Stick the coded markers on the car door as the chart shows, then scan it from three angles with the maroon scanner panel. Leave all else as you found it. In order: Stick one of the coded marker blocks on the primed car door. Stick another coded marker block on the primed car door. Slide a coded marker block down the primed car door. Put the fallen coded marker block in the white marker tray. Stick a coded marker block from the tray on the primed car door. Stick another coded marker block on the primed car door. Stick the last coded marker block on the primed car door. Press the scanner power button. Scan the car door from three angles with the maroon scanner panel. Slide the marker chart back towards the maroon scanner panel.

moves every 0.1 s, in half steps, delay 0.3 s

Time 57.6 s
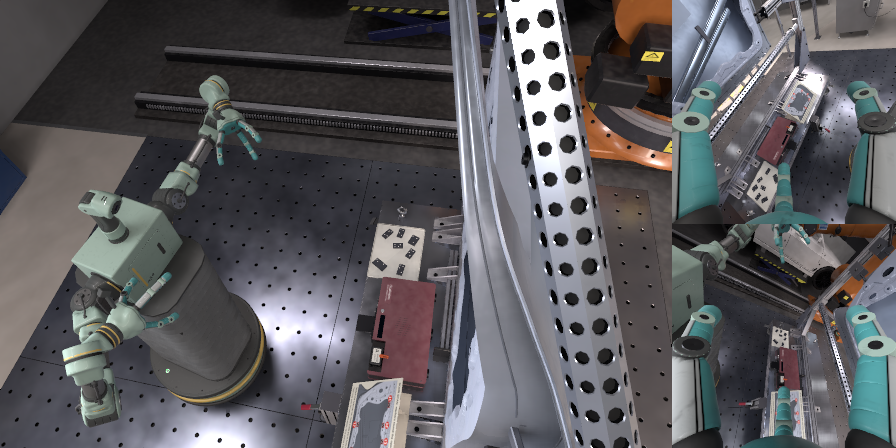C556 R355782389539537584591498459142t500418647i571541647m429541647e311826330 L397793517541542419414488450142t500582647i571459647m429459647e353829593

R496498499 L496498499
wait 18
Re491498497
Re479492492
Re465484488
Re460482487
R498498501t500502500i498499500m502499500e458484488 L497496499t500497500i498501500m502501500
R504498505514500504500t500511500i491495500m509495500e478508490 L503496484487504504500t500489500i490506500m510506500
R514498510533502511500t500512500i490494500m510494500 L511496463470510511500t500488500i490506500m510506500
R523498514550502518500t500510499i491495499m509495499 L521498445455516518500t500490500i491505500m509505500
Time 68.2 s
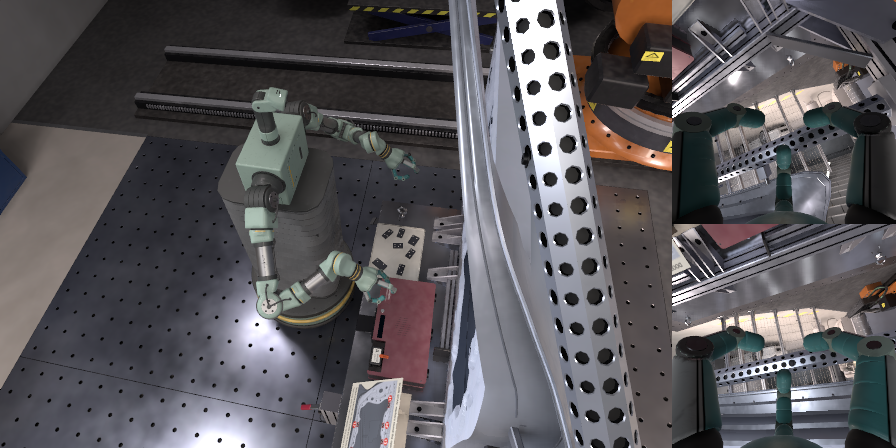C556 R512917451574565482562445556047t500469633i527516633m473516633e403893429 L546918593574565482524500597046t500531633i527485633m473484633e467912654

B512520504
B508514502
R497498499 B504507501
hold
hold
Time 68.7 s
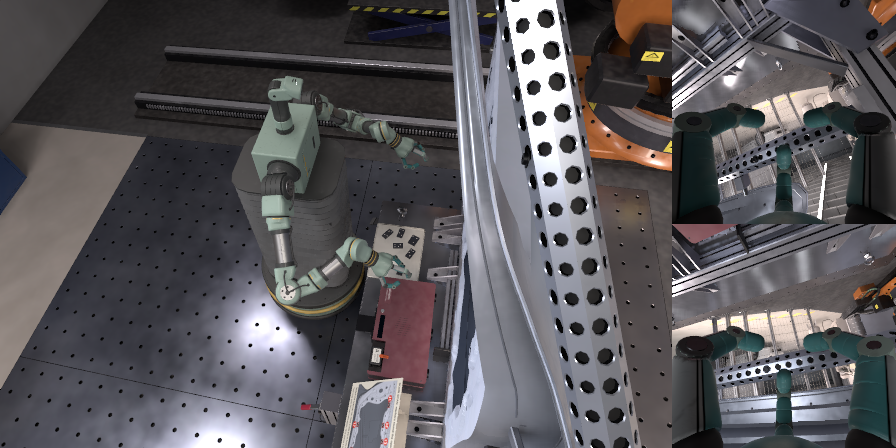C556 R525918464574565483561445557047t500469633i527516633m473516633e419893441 L556918606574565483523499597046t500531633i527485633m473484633e477912667

hold
hold
hold
hold
hold
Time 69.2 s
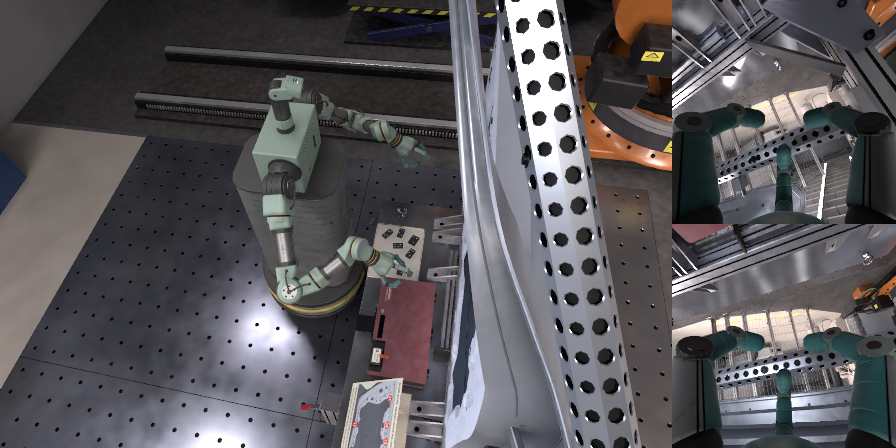C556 R525918465575565484561445557047t500469633i527516633m473516633e420893443 L557917607575565483522499597046t500531633i527485633m473484633e478912669

hold
R498498501 L498498501
R498504501 L498504501
R498512501e503516501 L499514503e502516499
R499526503e503530501 L498526501e502528499
R499538503e504544501 L498538501e504544499
R499548503e503552501 L498548501e502550499
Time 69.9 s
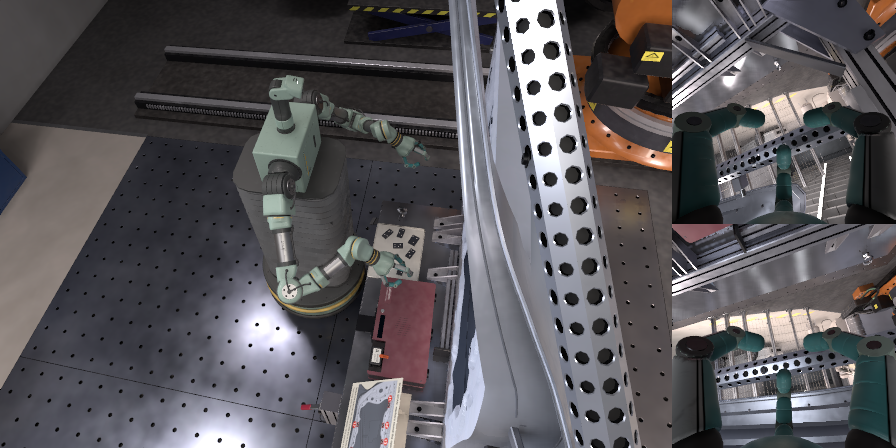C556 R526918465575565484561445557047t500469633i527516633m473516633e420893443 L557918607575565483522499597046t500531633i527485633m473484633e478912669

R498558501e501558502 L498558501e497556499
R498562501e499560504 L498562501e496558499
R498558501e501558502 L498558501e497556499
R498552501e503556501 L499552503e502554499
R498550501e503556501 L499550503e504554499
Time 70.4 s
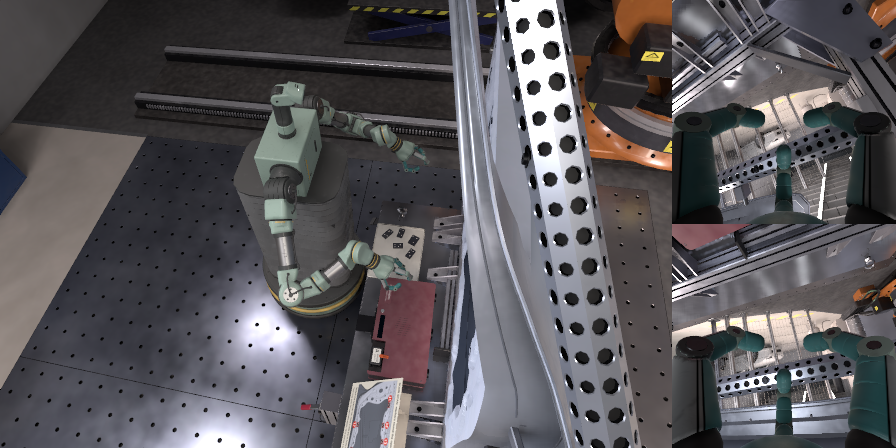C556 R526926465574565484561445557047t500469633i527516633m473516633e420901443 L557926607574565483522499597046t500531633i527485633m473484633e478920669

R498550501e503556501 L499552503e502554499
R498548501e503554501 L500550500e504554499
R498550501e503554501 L500552500e501554497
R498550501e503554501 L498550501e503554497
R500552500e503556501 L498552501e501554497
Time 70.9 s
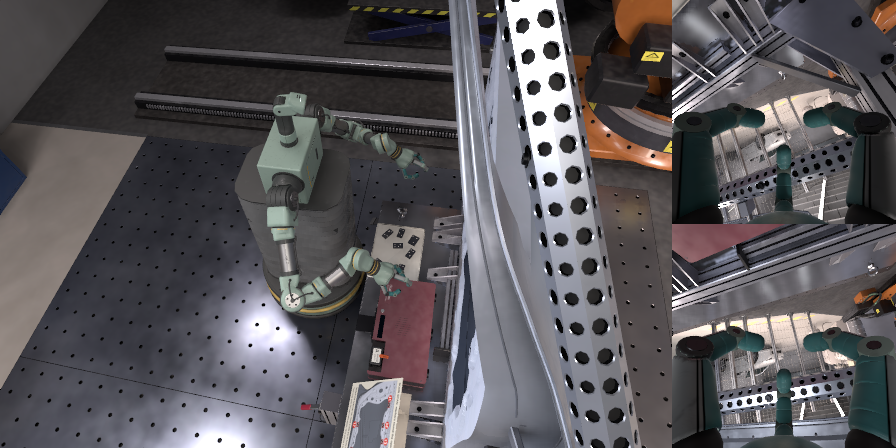C556 R526939465574565484561445557047t500469633i527516633m473516633e420913443 L557939607574565483522499597046t500531633i527485633m473484633e478931669

R498552501e503556501 L498552501e502554499
R498550501e504556501 L498550501e502554499
R498550501e504556501 L499550503e502554499
R498550501e504556501 L499550503e502554499
R501554502e503556501 L498554501e502556499
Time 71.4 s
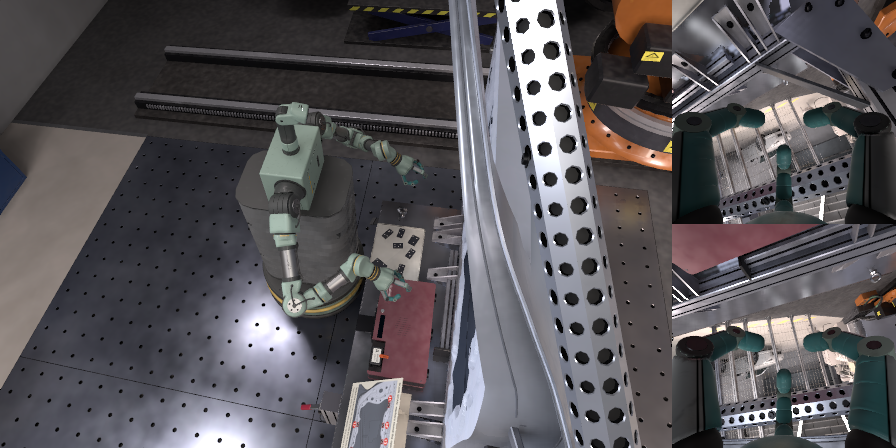C556 R526950465575565484561445557047t500469633i527516633m473516633e420924444 L557950607574565483522499597046t500531633i527485633m473484633e478943669

R499554503e503556501 L498556501e501556497
R499554503e503556501 L498554501e501556497
R498552501e503556501 L500554500e501556497
R498552501e503556501 L500552500e502554499
R498550501e503554501 L500550500e504554499
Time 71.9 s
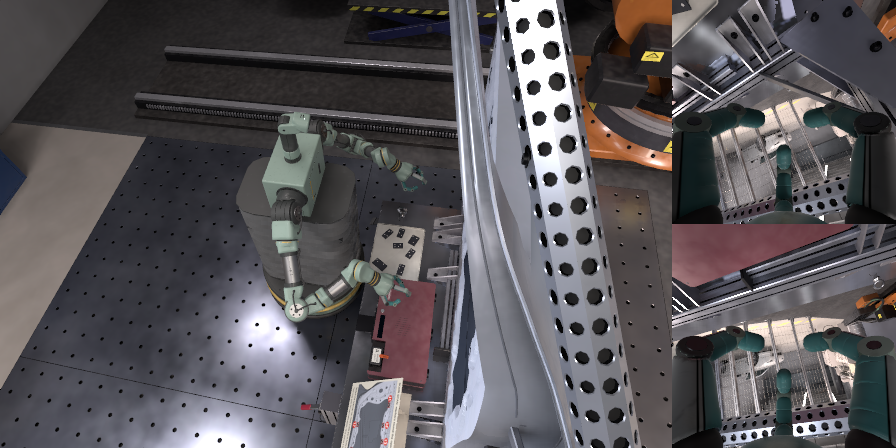C556 R526961465575565484561445557047t500469633i527516633m473516633e420936444 L557961607574565483522499597046t500531633i527485633m473484633e478954669

R498544501e504552499 L498542501e506552498
R500532500e505544496 L499532503e508546498
R500518500e506530498 L498520501e508532498
hold
hold
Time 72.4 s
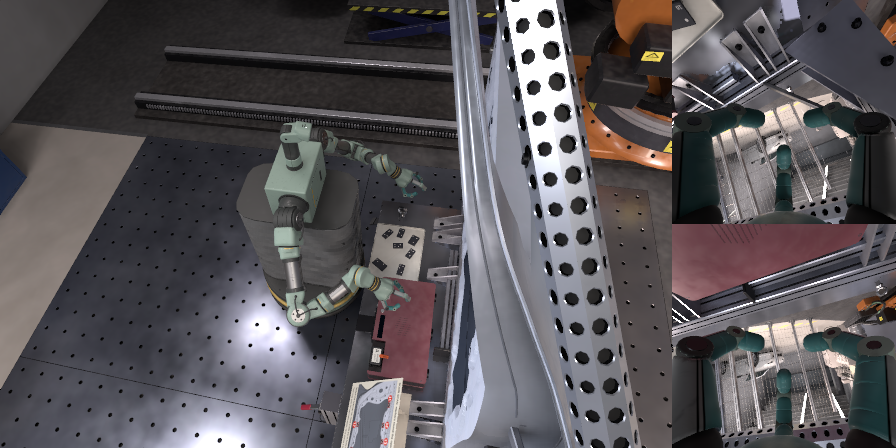C556 R525973465574565484561445557047t500469633i527516633m473516633e420947443 L557972607574565483523499597046t500531633i527485633m473484633e478965669

hold
hold
hold
hold
L499538471498500515500
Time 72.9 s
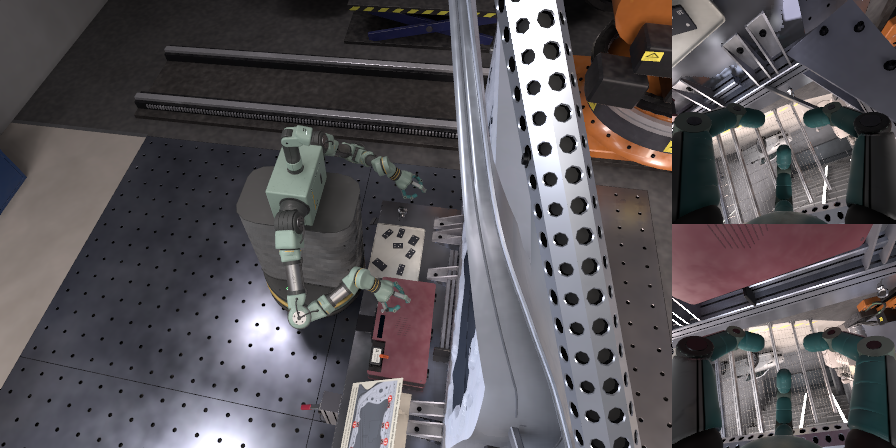C556 R526975465575565484561445557047t500469633i527516633m473516633e421950443 L557975607575565483522499597046t500531633i527485633m473484633e479969669

L500578439497500532500
L498610406497500545500
L492612394500500548500
L481606386502502547500
L471598381504506547500e526522377
L461590376506508546500
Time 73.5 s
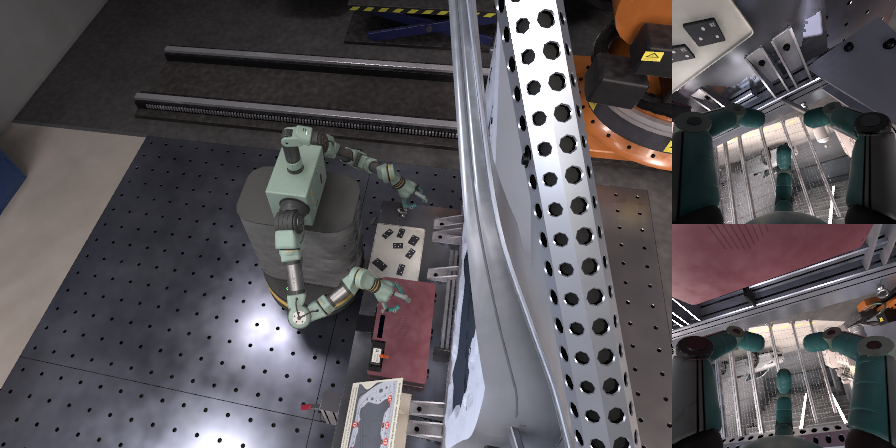C556 R526975465574565484561445557047t500469633i527516633m473516633e421951443 L557988597562576483522504597046t500531633i527485633m473484633e481972661

L454582372508510546500
L445572370512512545500
L438562368513512542500
L429550367519516540500
L424544369521516540500e535460372
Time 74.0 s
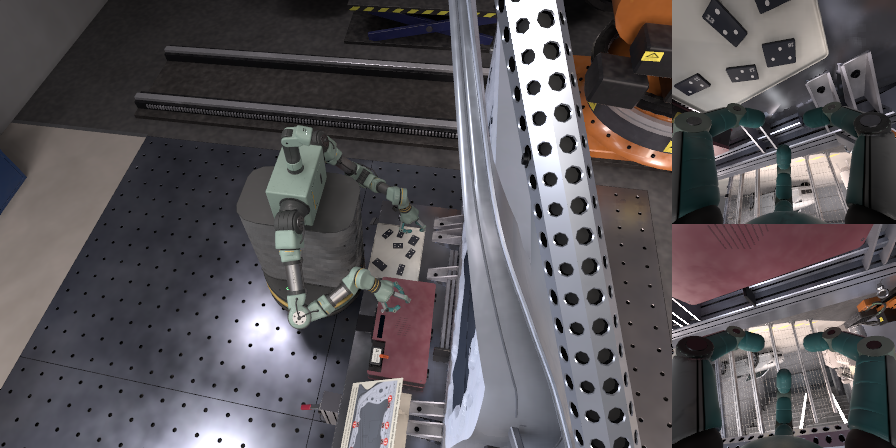C556 R526975465574565484561445557047t500469633i527516633m473516633e421951443 L549999572533593484524508597046t500531633i527485633m473484633e487976635

L429554388523516533500e540452393
L442566415520512525500e535452416
L464556451513506515500e516470445
hold
hold
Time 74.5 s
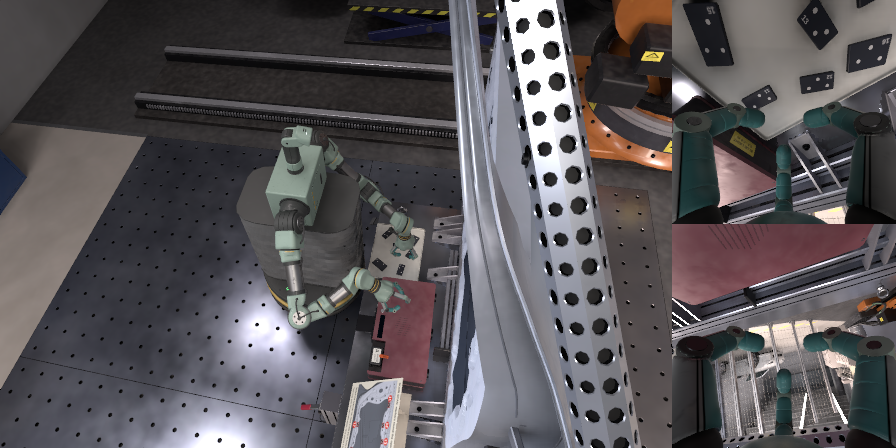C556 R526975465574565484561445557047t500469633i527516633m473516633e421951443 L534999546505600496533502594046t500531633i527485633m473484633e493971609

hold
hold
L496536499498502501500e504496499
L494570495e504496492
L495584497e505492490
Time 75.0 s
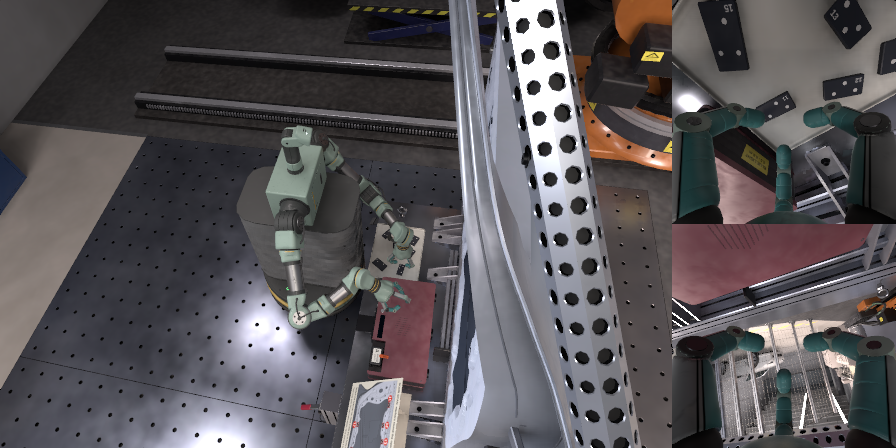C556 R526975465575565484561445557047t500469633i527516633m473516633e421951443 L531999541500600500535500594046t500531633i527485633m473484633e495967602

L497568499499502498500
L498542501
L499526503
hold
L499504503
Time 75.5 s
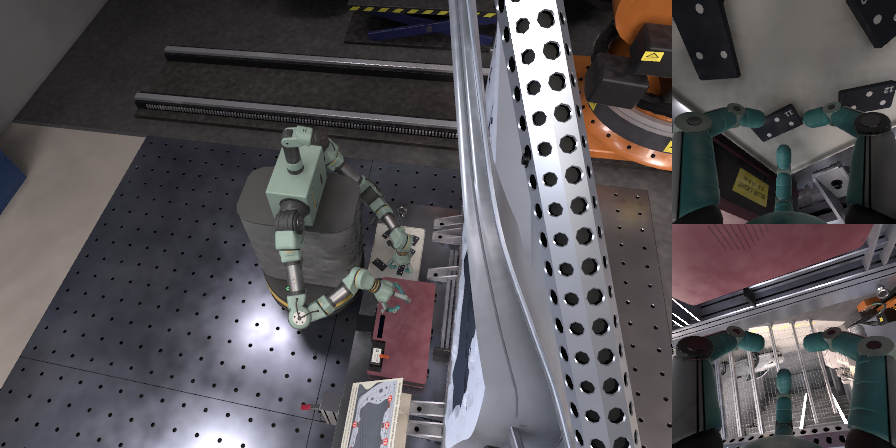C556 R526975465574565484561445557047t500469633i527516633m473516633e421951443 L530999541500600500536500593046t500531633i527485633m473484633e496967601

hold
L498498501
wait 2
Lt500496500i495503500m505503500
hold
Li495503500m505503500
Lt500494500i495503500m505503500
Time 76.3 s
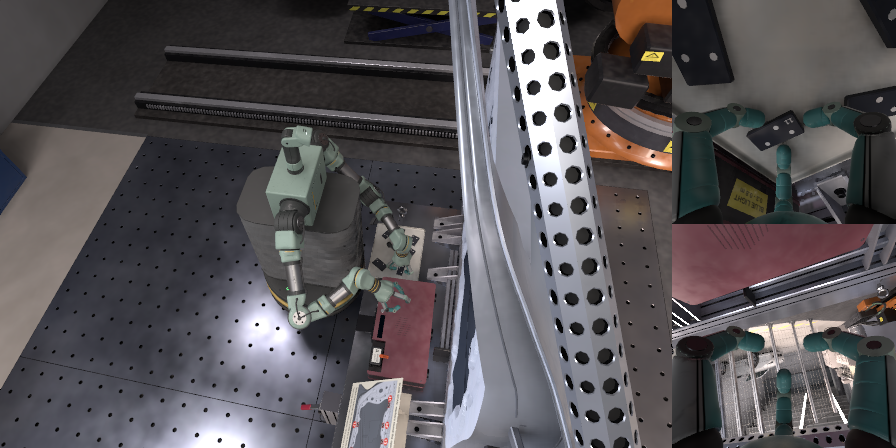C556 R526975465575565484561445557047t500469633i527516633m473516633e421951443 L530999541500600500536500593046t500531633i527485633m473484633e495967600

Li495503500m505503500
Li500500499m500500499
Lt500500498i496502497m503502497
Lt500499497i494503496m506503496
R504514513504500505500 Lt500499498
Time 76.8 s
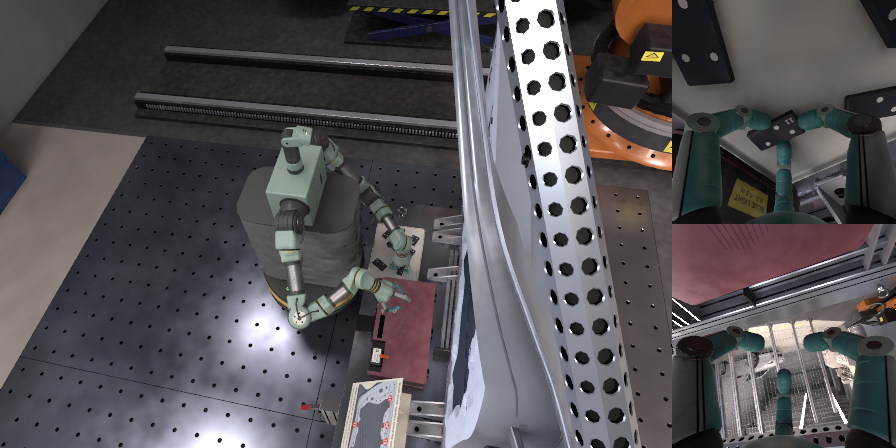C556 R526975465575565484561445557047t500469633i527516633m473516633e421951443 L530999541500600500536500593033t500525633i521488634m479488634e495967600

R512544532510500512500 Li495502498m506502498
R519572555517500520500 L500492500
R523586568518500524500 L500484500i494501498
R524584576518498526500 L500466500t500499500m506501498
R524580583518498524500 L499444503
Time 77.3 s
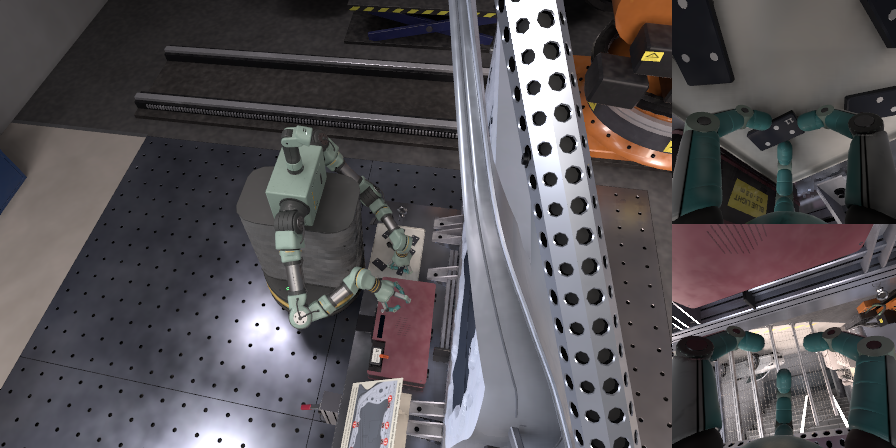C556 R526978466573567485562445556047t500469633i527516633m473516633e422952444 L530999541500600500536500593033t500525632i521489633m479489633e495967600

R521576588516496524500 L503418510498498501500i495502497m505502497
R520572592514494525500 L511394522494494500500
R520566597512492526500 L527398552485488498500
R516560600512490526500 L548430592475478495500t500499499i495501498
R514556605510490524500 L563462627470472492500m505501498
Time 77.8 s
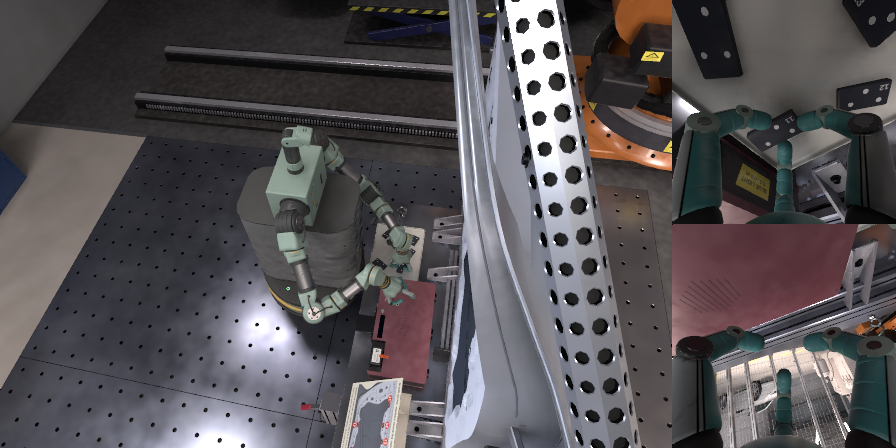C556 R531998484559581496571450550047t500469633i527516633m473516633e436963457 L530999541500600499536501593032t500525632i521489633m479489633e497966604

R512550607510488524500 L572476645471470488500
R511546610507486523500 L572472649476472482500
R509540610507486523500 L567462649478474477500
R506536613505484524500 L560454647483478474500
R505532616503484522500 L556444646487480473500
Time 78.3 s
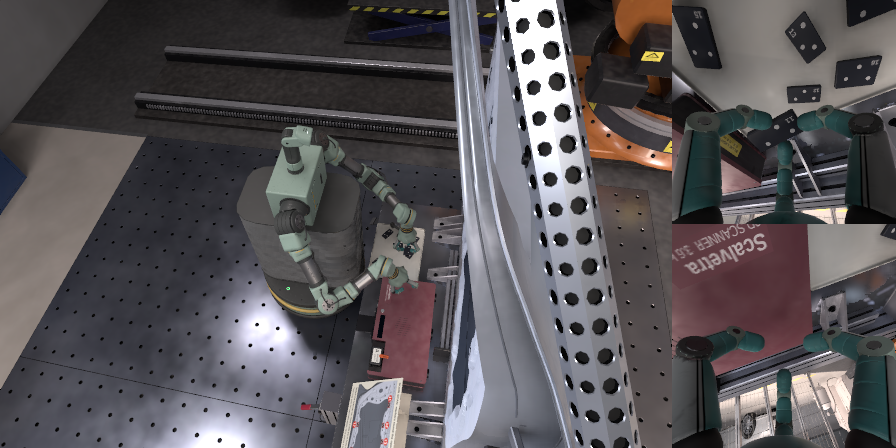C556 R534999503545589505575459551047t500469633i527516633m473516633e446968467 L540999558506599484522514596032t500525632i521490633m479489633e499968627

R501528617501482523500 L551436643491484471500e465478622
R499522618498480521500 L548428640494484468500
R495516619496478522500e559502595 L540420636496486468500
R494510621494476521500 L535412634499488465500
R490506623491476519500 L530402629501492464500
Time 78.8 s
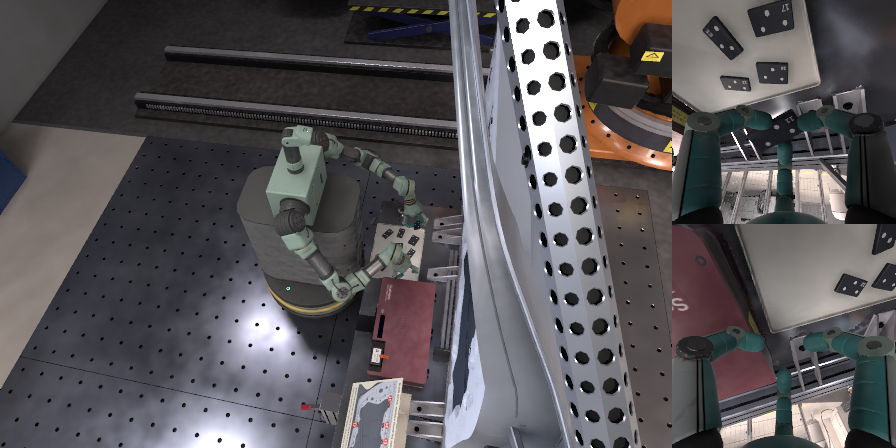C556 R535999527529595513575469558047t500469633i527516633m473516633e459971482 L554999588526593475510523597032t500525631i521490633m479489633e493965656

R489502621489474518500 L524394623505494461500
R485496620485474519500 L519386614508498460500
R485488620483472518500 L512378605510500459500
R483500608481474514500 L507368596512502458500e459428582
R486528584485478511500 L500362588515504460500e457424578
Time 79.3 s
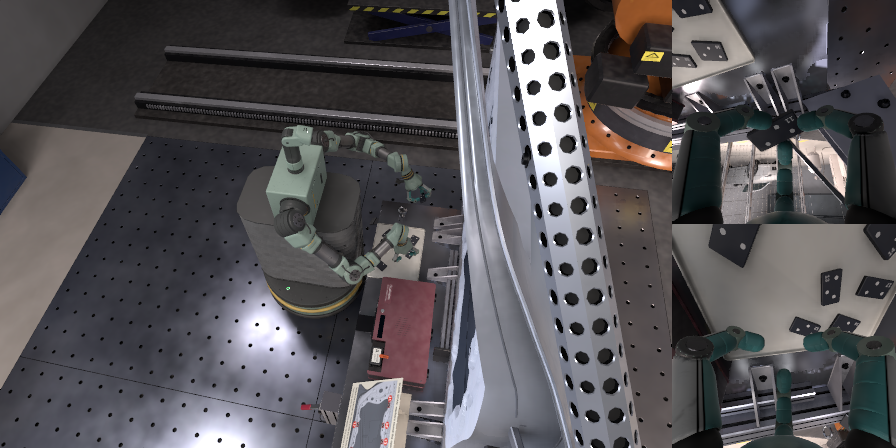C556 R534999552512599512568483571047t500469633i527516633m473516633e471970502 L562993616550583477508522597032t500525631i521490633m479489633e485957680

R489542552489484505500e516484566 L496382566515504466500
R495534525495492504500e511488534 L495422539510504478500
hold
R500500500500500500500
hold
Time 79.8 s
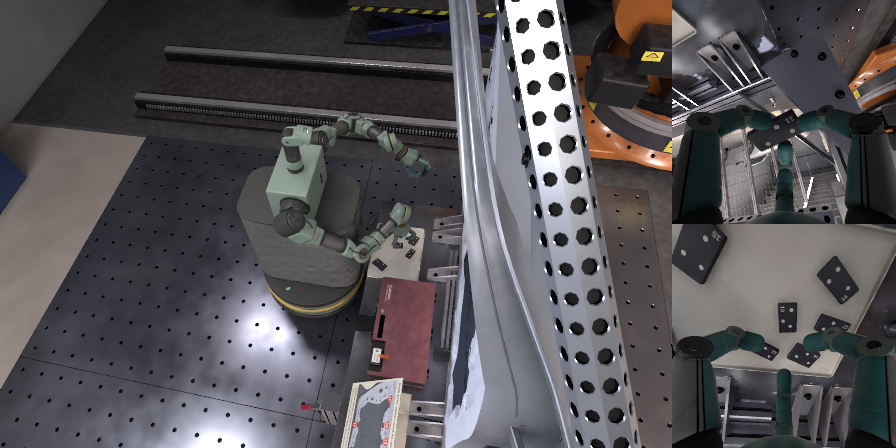C556 R531999572500600501556499583047t500469633i527516633m473516633e479965523 L564967637572568483514510598032t500525631i521490633m479489633e476941697

hold
R496534499e499500503
R491570499e500500506
R491584499e503496510
R495568497e505492511 Li494500498
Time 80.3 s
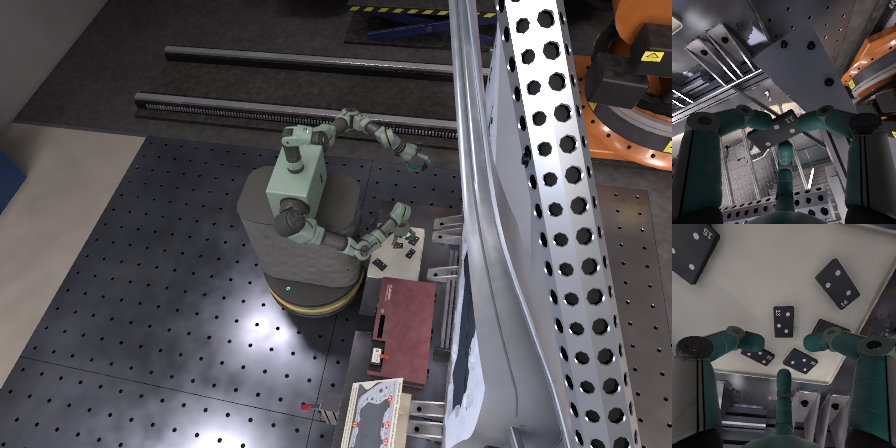C556 R531999573500600500554500584047t500469633i527516633m473516633e480964524 L564963638574565483515508598032t500525631i521490633m479489633e474939699

R499542498e505492511
R499526498e501496510
R498512501e500496508
hold
hold
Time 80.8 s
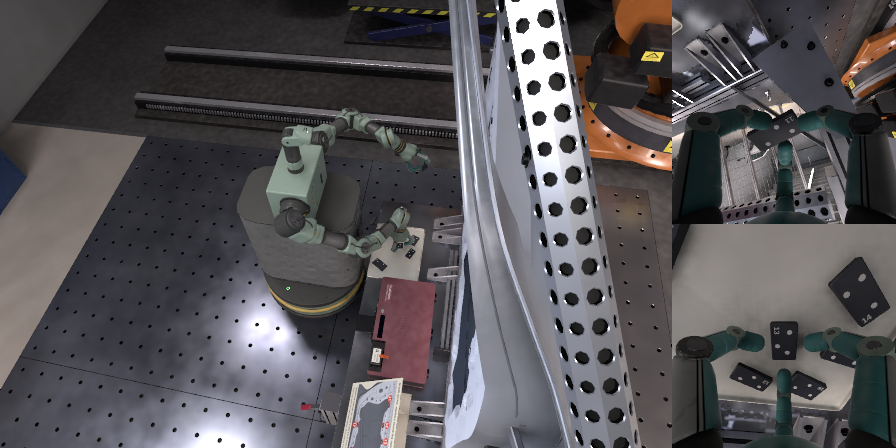C556 R530999573500600500554500584047t500469633i527516633m473516633e480963526 L564963639574565483515508599032t500524631i521489633m479489633e474939699

hold
Li494501497
hold
Rt500504500i495497500m505497500
hold
Ri495497500m505497500
Rt500506500i495497500m505497500
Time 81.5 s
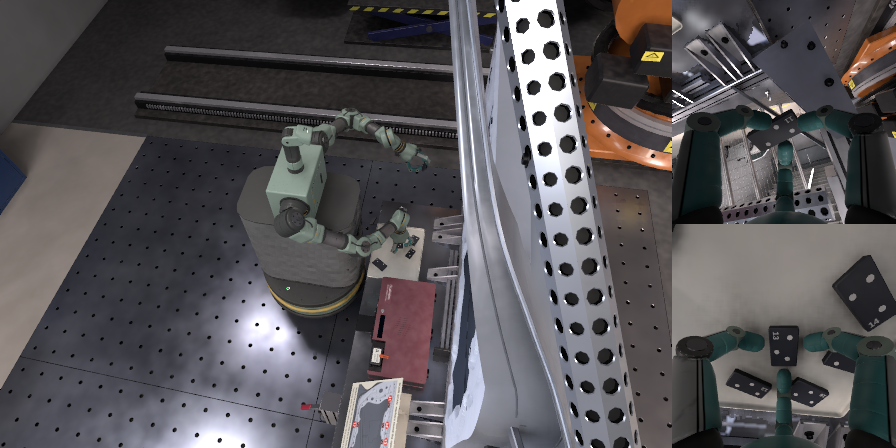C556 R530999573500600500554500584047t500469633i527516633m473516633e481963526 L564963638574565483515508598032t500524631i521489633m479489633e474939699

Ri495497500m505497500
Ri495497500m505497500
Rt500500499i497498498m502499498
Rt500502497i495497496m504498496 Lm505500498
hold
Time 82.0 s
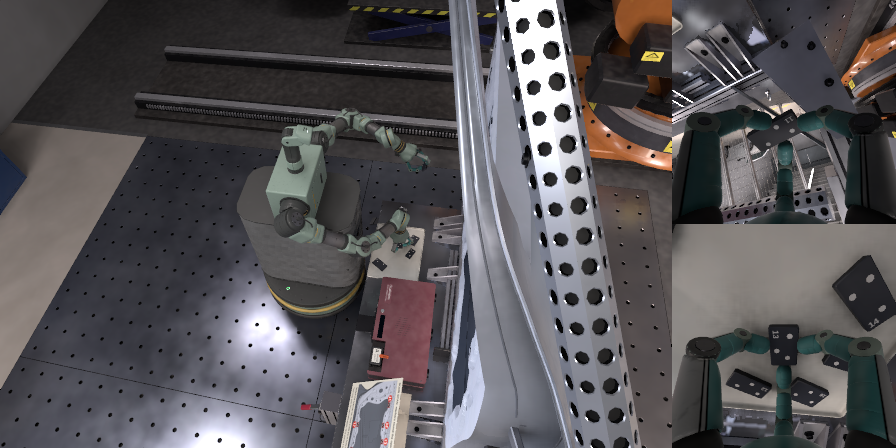C556 R530999573500600500554500584033t500475633i521512634m479512633e481963526 L564963638574565483515508598032t500524631i521489633m479489633e474939699

Ri496497497m503498498
R497492499m502499500
R499484498i497496498
R499466498
R499444498
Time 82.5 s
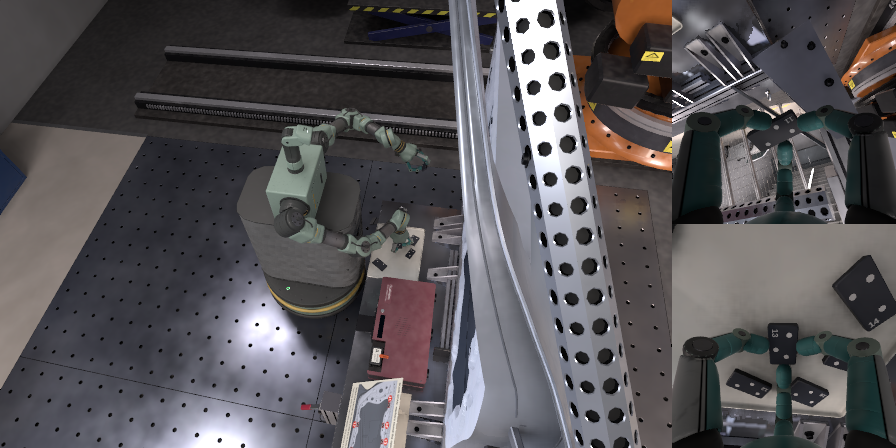C556 R530999573500600500554500584031t500474632i519512633m481511631e481963526 L564963638574565483515508598032t500524631i521489633m479489633e474939699

R502416493501502497500
R505388482503504495500
R514386452505512488500
R526408408509522481500i497495497m501499499
R534432372511532474500
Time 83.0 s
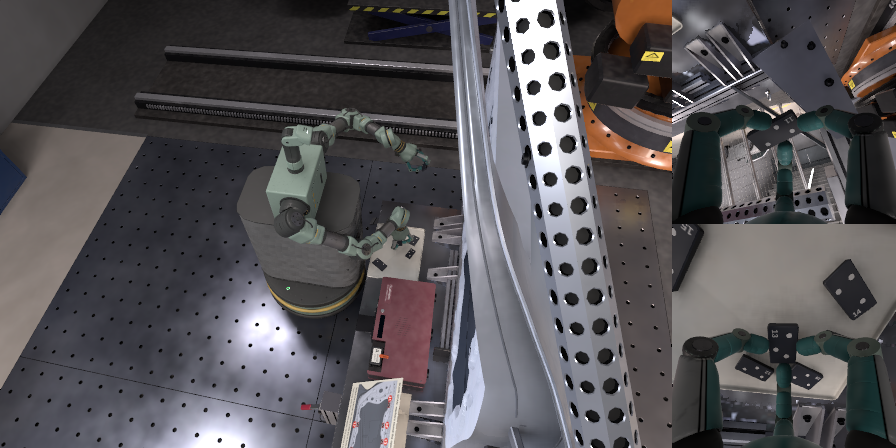C556 R530999572501600500555499584031t500474632i520512633m482511632e481962523 L564963638574565483515508598032t500524631i521489633m479489633e474939699

R534444355511536469500
R529442353511536467500t500503499i498496498m499500500
R522436355508534466500
R516428355504532467500i498497499m501500500 Lm506500498
R508422359502530466500
